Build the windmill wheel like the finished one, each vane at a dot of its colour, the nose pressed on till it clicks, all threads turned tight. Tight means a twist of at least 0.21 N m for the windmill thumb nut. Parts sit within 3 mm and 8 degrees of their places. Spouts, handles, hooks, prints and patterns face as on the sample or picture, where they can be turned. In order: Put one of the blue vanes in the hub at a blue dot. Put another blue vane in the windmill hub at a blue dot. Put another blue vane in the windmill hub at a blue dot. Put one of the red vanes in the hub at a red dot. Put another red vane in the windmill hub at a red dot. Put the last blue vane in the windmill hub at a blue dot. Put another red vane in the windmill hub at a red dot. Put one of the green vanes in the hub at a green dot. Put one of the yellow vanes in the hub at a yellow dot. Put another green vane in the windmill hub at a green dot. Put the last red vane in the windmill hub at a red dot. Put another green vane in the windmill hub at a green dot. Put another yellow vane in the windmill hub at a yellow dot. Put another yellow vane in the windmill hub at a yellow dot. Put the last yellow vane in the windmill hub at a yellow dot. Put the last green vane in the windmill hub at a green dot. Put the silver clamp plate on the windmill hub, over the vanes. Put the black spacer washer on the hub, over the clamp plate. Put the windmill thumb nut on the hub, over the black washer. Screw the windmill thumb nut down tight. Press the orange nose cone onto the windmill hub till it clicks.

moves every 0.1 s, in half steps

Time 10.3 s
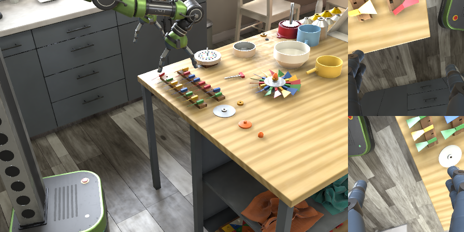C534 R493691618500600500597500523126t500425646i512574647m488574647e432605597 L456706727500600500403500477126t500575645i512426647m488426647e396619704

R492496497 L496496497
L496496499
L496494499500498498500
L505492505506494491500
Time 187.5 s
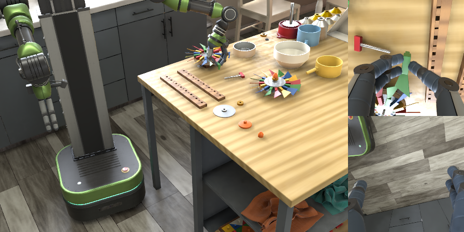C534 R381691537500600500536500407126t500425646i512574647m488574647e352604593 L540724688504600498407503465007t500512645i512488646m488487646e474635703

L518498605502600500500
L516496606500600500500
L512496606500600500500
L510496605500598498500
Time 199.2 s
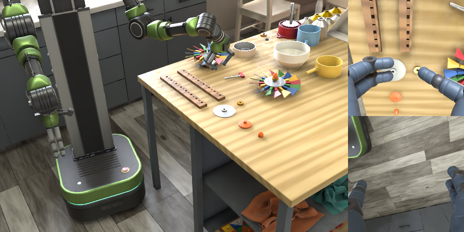C534 R381720537500600500536500407126t500425646i512574647m488574647e352633594 L539712646498600508589498545035t500526629i512475630m488474631e454671684

L515600379488532498500
L514602389488530498500
L511604404490526498500
L508602430492518499500
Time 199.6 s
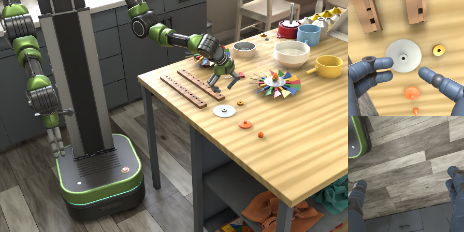C534 R381720537500600500536500407126t500425646i512574647m488574647e352633594 L542730626499600502596500528036t500527630i512474630m488474631e458666675

L504596456494512499500
L501574482
L499548496
L498522502
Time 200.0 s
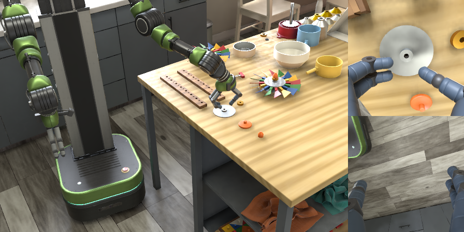C534 R381720537500600500536500407126t500425646i512574647m488574647e352633594 L542745620499600500597501523036t500527630i512474630m488474631e463662670

hold
hold
L498498502
hold
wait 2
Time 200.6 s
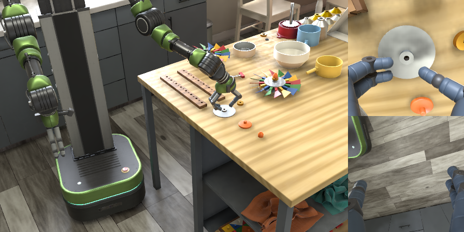C534 R381720537500600500536500407126t500425646i512574647m488574647e352633594 L542746620500600500597500523036t500527630i512474630m488474631e463661670

hold
hold
L498496502
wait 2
L497502508
L498508514
L495516517
L496520513
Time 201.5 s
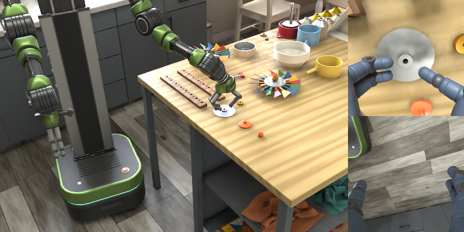C534 R381720537500600500536500407126t500425646i512574647m488574647e352633594 L542747621500600500597500523036t500527630i512474630m488474631e463662671

L496522509
L497518506
L497514504
L498508502
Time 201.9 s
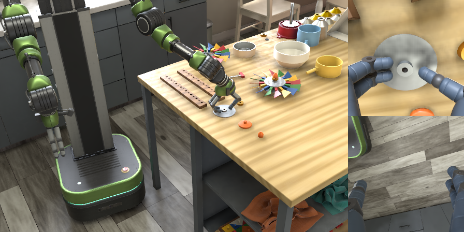C534 R381720537500600500536500407126t500425646i512574647m488574647e352633594 L542751623500600500597500523036t500527629i512474630m488474631e464661670

L498504500
hold
hold
hold
Lt500497501i500504501m500505500
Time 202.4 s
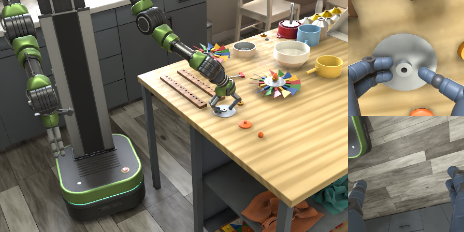C534 R381720537500600500536500407126t500425646i512574647m488574647e352633593 L542752622500600500597500523035t500526629i512474630m488474631e465660670

Lt500496501
Li500505500m500506499
Lt500496501i500505500m500506500
Lt500496501i500505500m500505500
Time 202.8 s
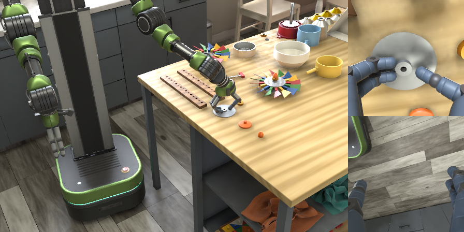C534 R381720537500600500536500407126t500425646i512574647m488574647e352633593 L543752622500600500597500523026t500522629i512479631m488480631e465660669

Lt500496501i500505500m500505500
Lt500495501i500500499m500505500
Lt500495500m500505499
Lt500495500m500500499
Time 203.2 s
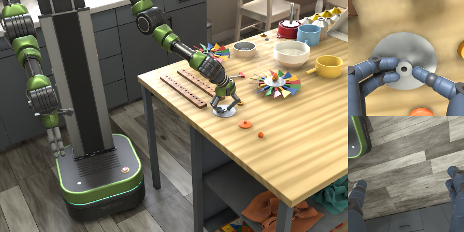C534 R381720537500600500536500407126t500425646i512574647m488574647e352633594 L543751622500600500597500523017t500516629i512480631m488485631e465660669

Lt500501500i500501500m500501499
Lt500499499i500503499m500503499
Lt500498499i500505499m500505499
Lt500496498m500505498
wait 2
L495496503
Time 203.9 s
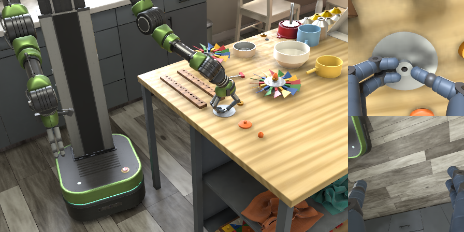C534 R381720537500600500536500407126t500425646i512574647m488574647e352633594 L542752622500600500597500523015t500515628i512481630m488486630e465660669

L495490503
L495472505
L497448508
L496422522t500497499i500503498m500503499
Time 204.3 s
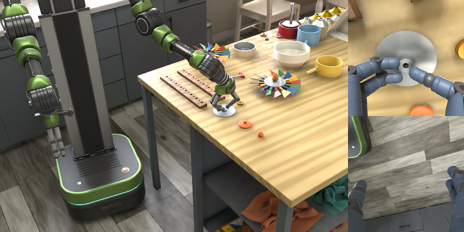C534 R381720537500600500536500407126t500425646i512574647m488574647e352633594 L542748623500600500597500523009t500512627i512484630m488489629e463663671

L493406541500498500500t500498500i500502499
L489396573500494500500t500498500i500502500m500502500
L486396599500492500500t500499503i500503502m500503502
L487408622500490500500t500499503i500503502
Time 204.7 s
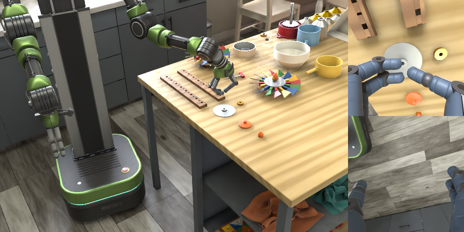C534 R381720537500600500536500407126t500425646i512574647m488574647e352633594 L541731633500600499597500525004t500510627i512486630m488491629e455670681

L485426631502490502500t500498502i500504501m500503501
L487454607502492502500t500496500i500505500m500504500
L491478561t500496500i500505500m500503500
Lt500497500i500505500
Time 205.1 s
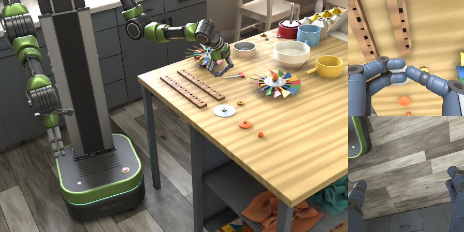C534 R381720537500600500536500407126t500425646i512574647m488574647e352633593 L539722651500600499595501530000t500507629i512491631m488495630e449675690

R497498504 Lt500500501i500502500m500500501
L498500502t500498499i500501499m500502499
Lt500496497i500502498m500504498
Lt500494496i500503498m500505497
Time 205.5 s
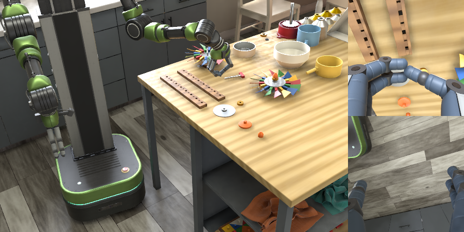C534 R381720537500600500536500407126t500425646i512574647m488574647e352633593 L539722652499600500595501530000t500505629i512494630m488496630e448675690

Lm500504498
L498494502t500502499i500498500m500498499
L498492500t500514501i500488501m500487501
L498490500t500521502i500481502m500480501
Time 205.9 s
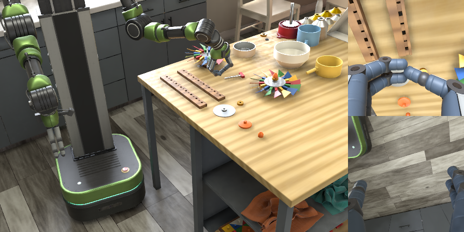C534 R381720537500600500536500407126t500425646i512574647m488574647e352633594 L539721652499600500595501530000t500508628i512491630m488493630e449675690

L498490500t500519502i500483501m500481501
L498492498i500489500
L499494494t500505500m500494500
L501496474
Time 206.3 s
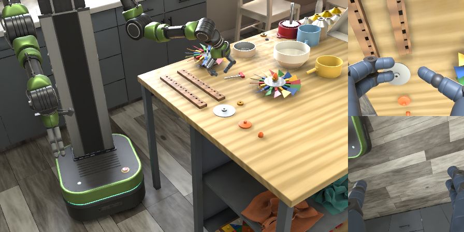C534 R381720537500600500536500407126t500425646i512574647m488574647e352633594 L539720651499600500595501530034t500526630i512475631m488475631e449674690

L502500452500500502500
L506514422
L507534402497498504500
L509562394497498504500
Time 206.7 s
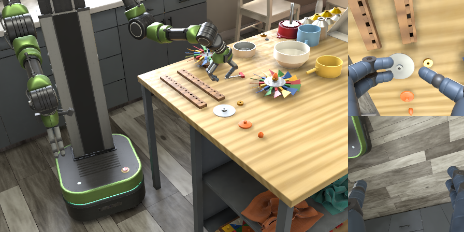C534 R381720537500600500536500407126t500425646i512574647m488574647e352633594 L540723639498600500595502530036t500527630i512474630m488474631e454671684

L508584400497498504500
L503596425
L501596451498500502500
L498576477
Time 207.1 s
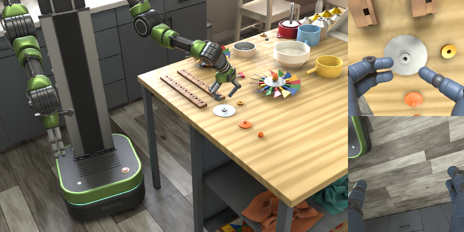C534 R381720537500600500536500407126t500425646i512574647m488574647e352633594 L542739625496600499595504531036t500527630i512474630m488474631e462664673

L497550491
L498524500
hold
hold
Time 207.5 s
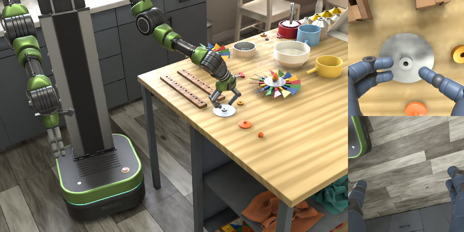C534 R381720537500600500536500407126t500425646i512574647m488574647e352633594 L542746623496600499595505531036t500527630i512474630m488474631e464662671

hold
L496504501
L496510499
L496516499
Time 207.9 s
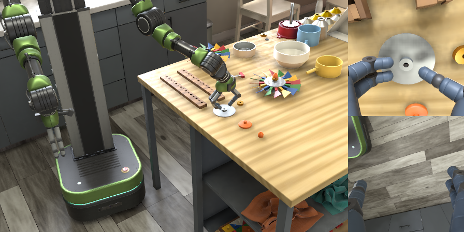C534 R381720537500600500536500407126t500425646i512574647m488574647e352633594 L542747623496600499595505531036t500527630i512474630m488474631e464661671

L498518500
L498520502
L497518504
L498514502
